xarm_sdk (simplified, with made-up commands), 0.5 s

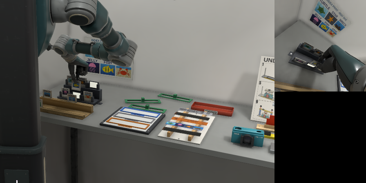R 600 -81 108, 4 -2 -100, 87 -50 4, 0, tips 15 39 124, 17 51 126, 6 45 63, -10 43 56, -22 42 51. Base. Camera -1188 -323 651, 95 -2 -31, -1 -100 4
arm.set_servo_cartesian([600.2, -81.2, 108.1, 177.6, -0.2, 60.1])
arm.set_gripper_position(0)
arm.move_thumb(15.3, 38.6, 123.8)
arm.move_index(16.9, 51.3, 125.6)
arm.move_middle(6.1, 44.6, 62.9)
arm.move_ring(-10.4, 43.1, 55.8)
arm.move_little(-21.9, 41.5, 51.4)
base.move(0.0, 0.0, 0.0)

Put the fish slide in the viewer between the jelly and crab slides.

arm.set_servo_cartesian([599.7, -81.4, 103.9, 176.7, -0.2, 60.0])
arm.move_thumb(17.0, 49.4, 119.9)
arm.move_index(18.7, 40.1, 120.9)
arm.move_middle(6.1, 44.6, 62.8)
arm.move_ring(-10.2, 42.6, 55.9)
arm.move_little(-21.2, 40.6, 52.3)
